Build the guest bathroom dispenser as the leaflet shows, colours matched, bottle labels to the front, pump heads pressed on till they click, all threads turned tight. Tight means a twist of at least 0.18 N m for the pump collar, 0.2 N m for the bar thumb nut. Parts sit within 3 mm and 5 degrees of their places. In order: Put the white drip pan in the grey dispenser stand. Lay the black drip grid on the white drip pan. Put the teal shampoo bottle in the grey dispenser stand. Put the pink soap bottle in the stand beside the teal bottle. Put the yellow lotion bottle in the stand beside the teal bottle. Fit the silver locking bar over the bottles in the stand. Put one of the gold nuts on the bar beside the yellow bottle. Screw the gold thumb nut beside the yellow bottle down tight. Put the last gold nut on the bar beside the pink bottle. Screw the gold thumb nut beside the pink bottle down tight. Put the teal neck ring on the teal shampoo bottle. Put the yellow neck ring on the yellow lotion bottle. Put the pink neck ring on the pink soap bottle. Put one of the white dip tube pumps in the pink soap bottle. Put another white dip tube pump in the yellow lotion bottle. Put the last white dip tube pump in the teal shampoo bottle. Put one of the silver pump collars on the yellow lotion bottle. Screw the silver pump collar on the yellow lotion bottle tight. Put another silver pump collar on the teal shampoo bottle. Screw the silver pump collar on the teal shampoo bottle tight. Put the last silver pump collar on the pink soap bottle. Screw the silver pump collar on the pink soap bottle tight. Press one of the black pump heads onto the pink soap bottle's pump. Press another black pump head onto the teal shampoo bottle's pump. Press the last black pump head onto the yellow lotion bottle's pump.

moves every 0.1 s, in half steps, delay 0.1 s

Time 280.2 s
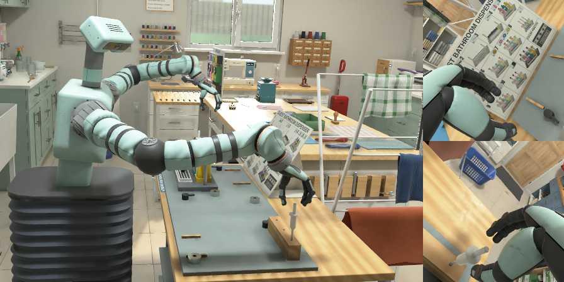C514 R560613560500600500599500515042t512512604i520567605m506567605e465581547 L503587758501600500402501519040t513487604i520434606m506434605e415559794

hold
R498498500
hold
R500504500t500506500i500495500m499495500
R502518500
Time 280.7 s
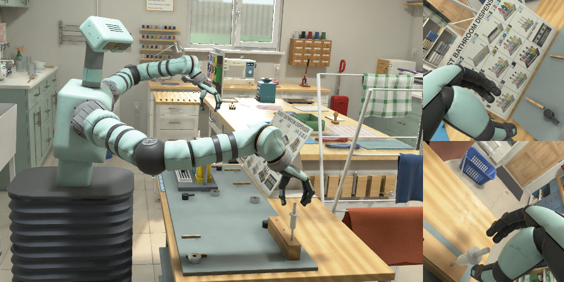C514 R560613560500600500599500515042t512512604i520567605m506567605e465581547 L503587758501600500402501519040t513487604i520434606m506434605e415559794

R502528502i500495500m500495500
R498530502t500504500i500495500m500495500
R498528500i500495500m500495500
R498526498t500503500i500495500m500495500
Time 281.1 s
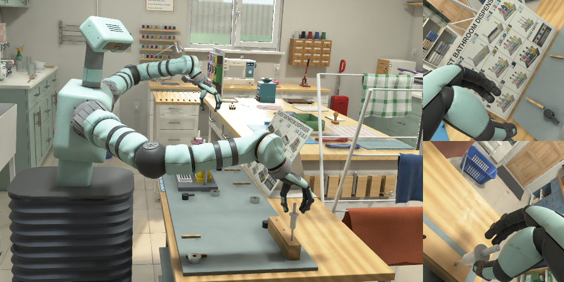C514 R561619561500600500599500515031t512518604i520561605m505561605e465584547 L503587758501600500402501519040t513487604i520434606m506434605e415559794

R496516501t500503500i500495500m500495500
R496506501t500503500i500495500m500495500
Rt500503500i500495500m500495500
Rt500504500i500495500m500495500
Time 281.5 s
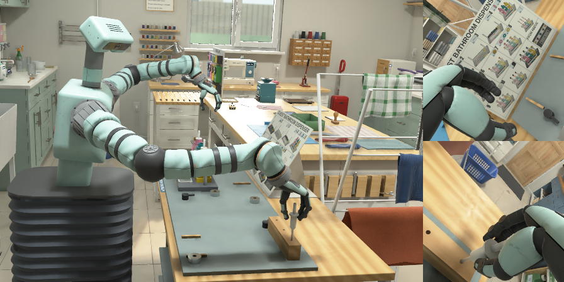C514 R561623560500600500599500515021t512521604i520555605m505555605e465586547 L503587758501600500402501519040t513487604i520434606m506434605e415559794

Rt500504500i500495500m500495500
Rt500504500i500495500m500495500
Rt500499500i500495500m500499500
Rt500502500i499499500m500498499
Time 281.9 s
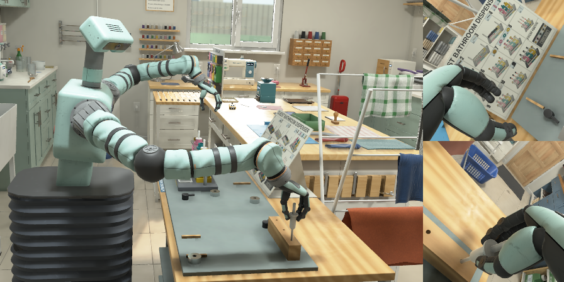C514 R561623560500600500599500515014t513524604i520550606m505551606e465586547 L503587758501600500402501519040t513487604i520434606m506434605e415559794

Rt501506498i499498499m500496498
Rt501512497i499497498m500495497
Rt501509498i499497499m500496499
Rm500496498
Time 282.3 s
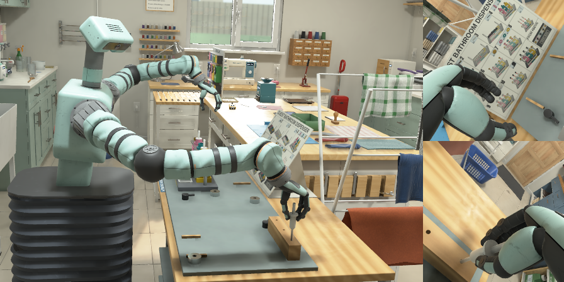C514 R561623560500600500599500515012t513525604i520548605m506550605e465586547 L503587758501600500402501519040t513487604i520434606m506434605e415559794

R498486500
R498472500t500506499
R496458501
R496446501
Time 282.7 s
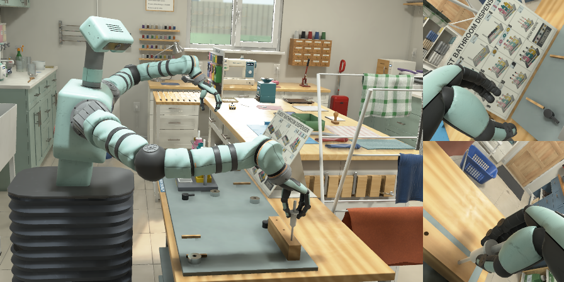C514 R561621560500600500599499515012t513525604i520549606m506550605e465585547 L503587758501600500402501519040t513487604i520434606m506434605e415559794

R496446501
R498452502
R498466500
hold
